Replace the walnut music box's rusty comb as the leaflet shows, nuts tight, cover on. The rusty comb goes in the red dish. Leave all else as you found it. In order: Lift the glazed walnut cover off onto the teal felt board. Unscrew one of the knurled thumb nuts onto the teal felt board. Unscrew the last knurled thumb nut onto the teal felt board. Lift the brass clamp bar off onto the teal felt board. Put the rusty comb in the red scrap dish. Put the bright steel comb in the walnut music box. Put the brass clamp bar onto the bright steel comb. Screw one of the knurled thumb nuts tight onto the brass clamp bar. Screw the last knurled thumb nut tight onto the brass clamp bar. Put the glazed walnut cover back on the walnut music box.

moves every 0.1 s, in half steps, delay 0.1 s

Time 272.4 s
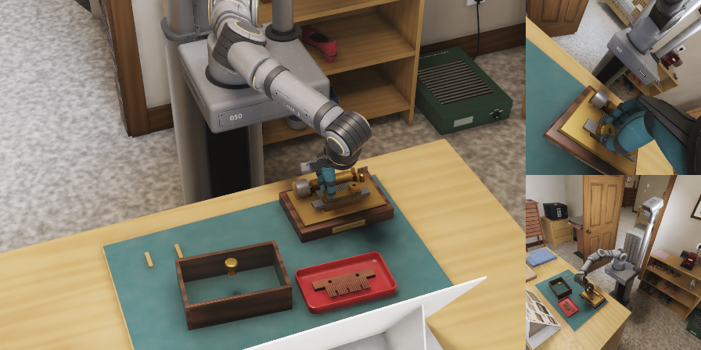C541 R525783568503599487481513597014t513527603i520553604m505554604e483726609

R498498502500504500500t504530485i497484494m500486494
R500496502500522500500t504528487i497486495m501487495
R500496502500548500500t503525489i498488496m501490496
R500496502500586500500t502520492i499490497m500492497
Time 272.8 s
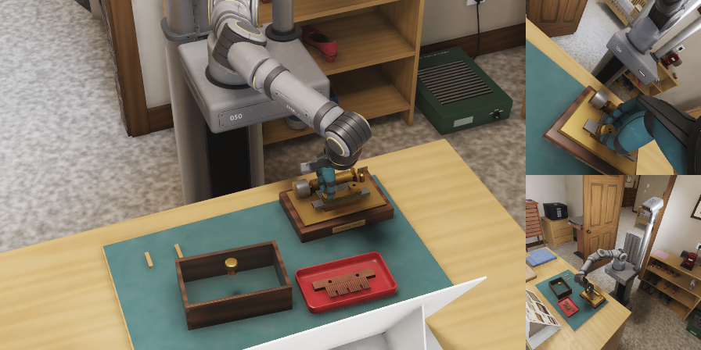C541 R525783568502599487486513598014t513526604i519552605m505553604e482726609

R500498500500620500500t502516495i499493498m499494498
R500496500500642500500t501511497i499495499m500496499e405472512
R500496500500652500500t501508498i499497499m500498499
R500498498500656500500t501505499i499498500m500499500
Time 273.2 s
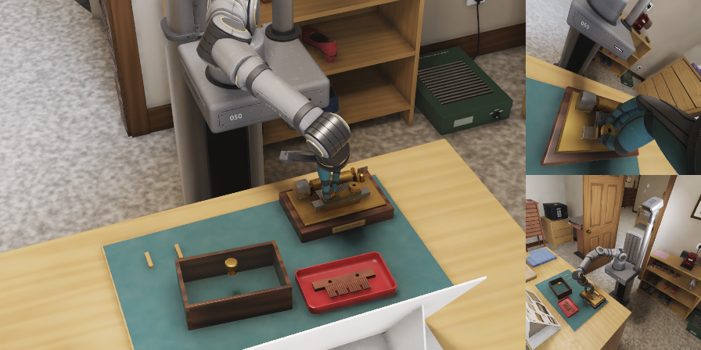C541 R525783568495599488535514593015t513526604i520553605m505554605e474723609

R500498498500656498500t501504499m500499500
R500498498500654498500t501506498i499497499m500497499
R500498498500652498500t501507498i499495499
R500500498500646498500
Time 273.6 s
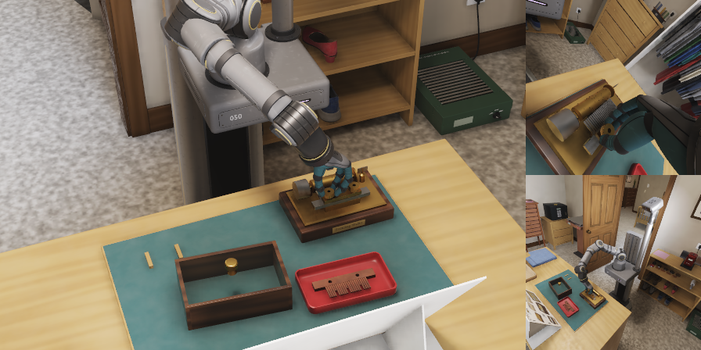C541 R525783568486599495592515537016t513525604i520554606m505555605e460714616

R498498498500640498500t501510497i499494498m500495498
R496498499498630498500t501512496i499494498
R496500499498622498500t501513496i499493498m500494498
R496500499498612498500t502513496
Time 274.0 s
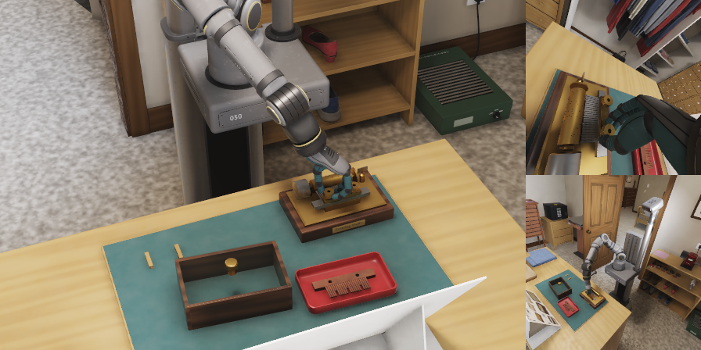C541 R525783568486599506592515463015t512526604i520553605m505554605e461698626

R496498499498606498500t503514496i499492498m500492498
R496498499498600500500
R496496499498596500500
R498496498498596500500t502511497m500494498
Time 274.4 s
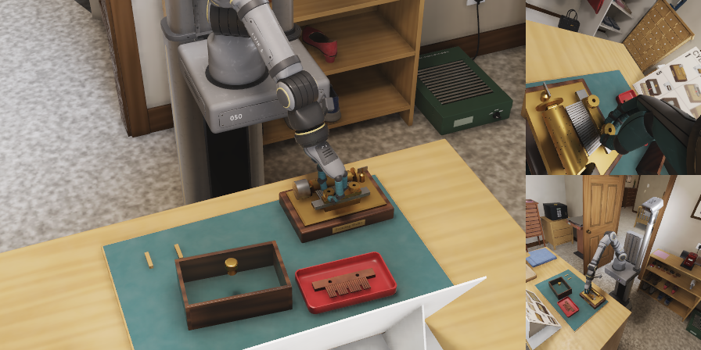C541 R525783568492599512556514418014t513527604i521553605m505554605e477687636

R498496500498596500500t501509498i498493498m500495499
R498496500498602500500t500506498i498495498m500496499e574500527
R496498501498608502500t500505499m500497499
R496498499499616504500t501503499i499496499m500497499
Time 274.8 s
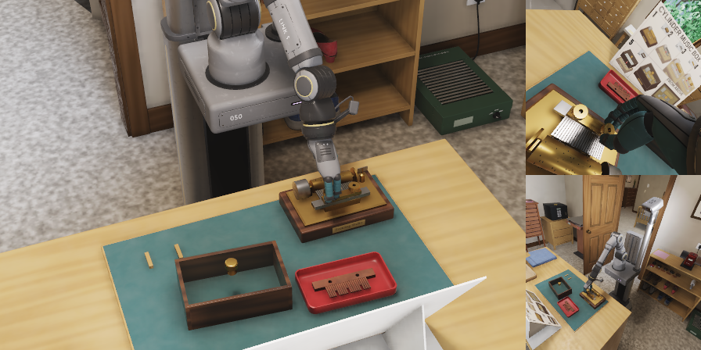C541 R525783568500599514508514401015t513526604i520554606m506555605e491685642

R496498501499624504500t501503499m500498499
R496498501499634504500t501505499i499495499m500497499
R496498501499642504500
R496498502499648504500t500507499m500497499
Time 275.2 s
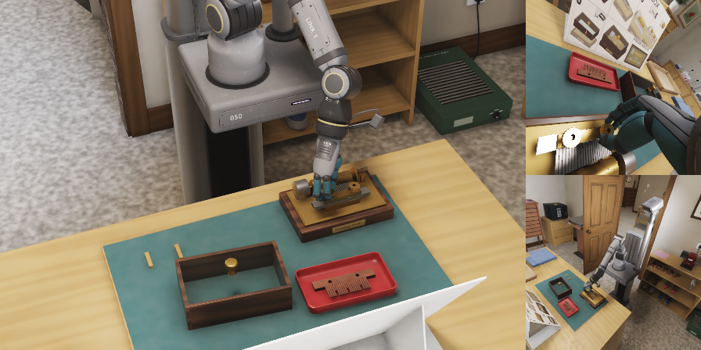C541 R525783568509599511439514422016t514525604i520553606m506554605e503690641

R498498502500650502500t500507498
R499500504500652502500t500506498i500497499m500498499
R499500504500654502500t500504499i500498500m500499500
R499500504500656502500i500499500
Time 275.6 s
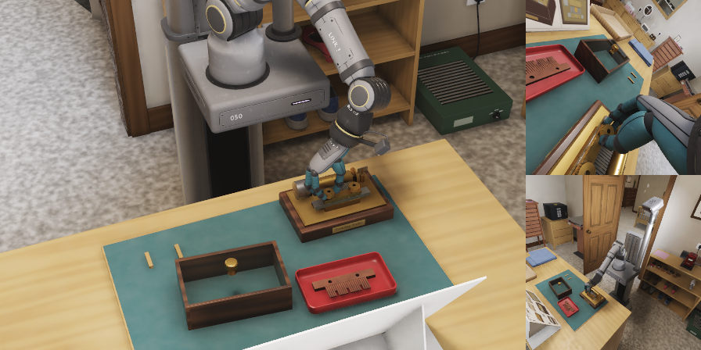C541 R525783568513599503403513480016t513524605i520553605m506554605e509698635

R501500504500652502500t501504499
R500500502500632502500
R500498502502604500500t502503499m500499499
R500498502502568500500
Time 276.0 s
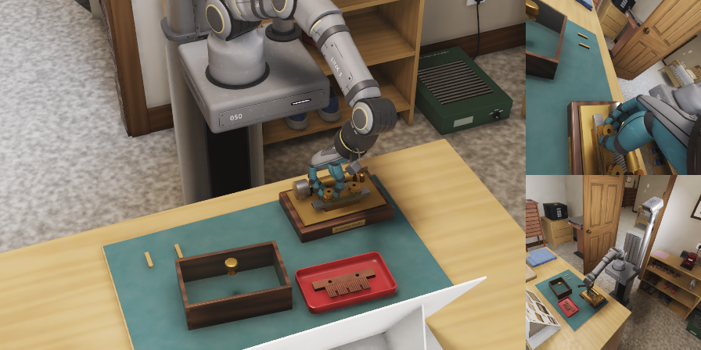C541 R525783568510599492419513557017t512524604i520553606m506554605e511710626

Rt501502500
Rt500501500i500499500m500499500
Rt499500500i500501500m500501501
Rt499499500
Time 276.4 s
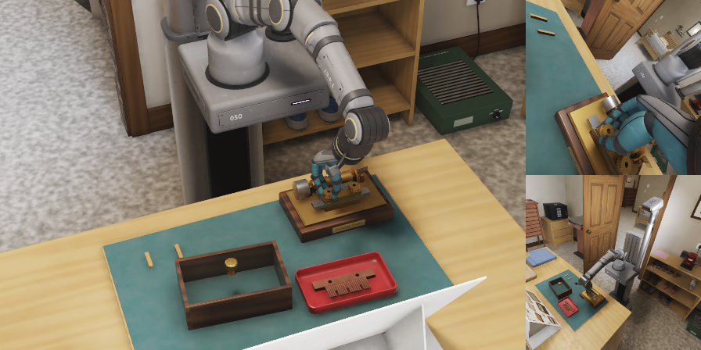C541 R525783568507599490439512578018t513524605i521553606m506554605e510713623

Rt500498500i500502500m500502500
Rt500497500i500503500m500503500
Rt500495500i500507500m500505500
Rt500497500i500506500m500504500
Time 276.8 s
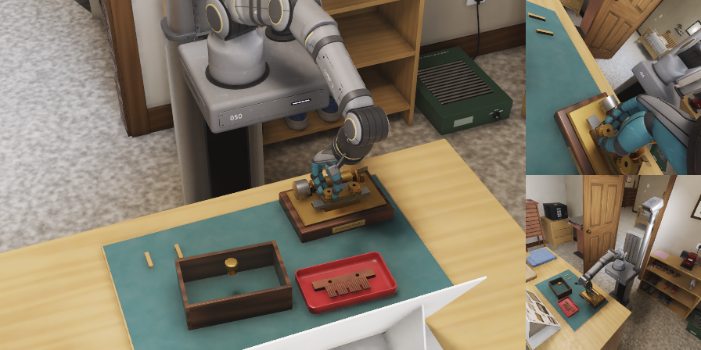C541 R525783568507599490439512579023t512521605i521556606m506557606e510713623

Ri499503500
hold
R498498498500496500500
R498498498500476500500
R498498498500446500500
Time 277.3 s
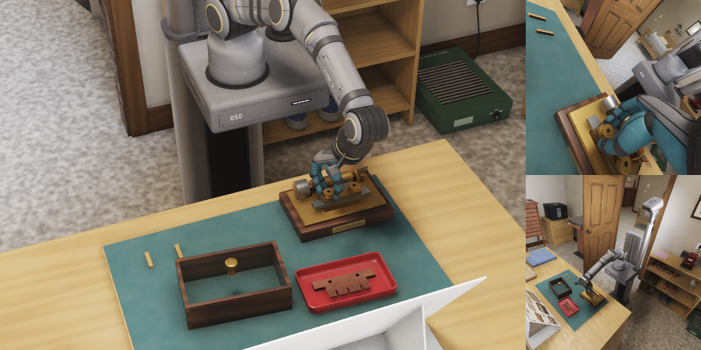C541 R525783568507599490439512578029t512519605i520560606m506560606e510713623

R498496500500406500500
R498496500500374500500e502436548
R498494500500350500500
R500496498500338500500
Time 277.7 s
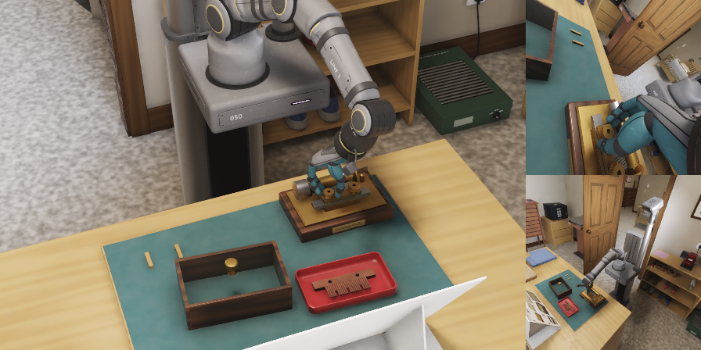C541 R525783568511599494413513549029t512519605i520560606m506560606e511708627

R500496498500334500500
R502498500500332500500
R502498500500332500500
R502498502500332500500
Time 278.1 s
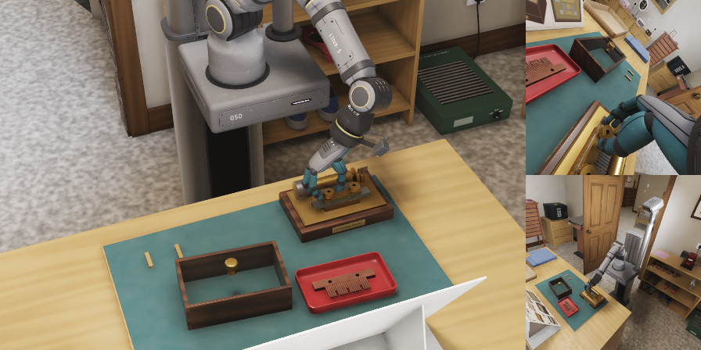C541 R525782568512599505407513465029t512519605i520560606m506560606e507695637

R502498502500332500500
R500500502500334500500
R500500502500342500500
R498500500498354498500
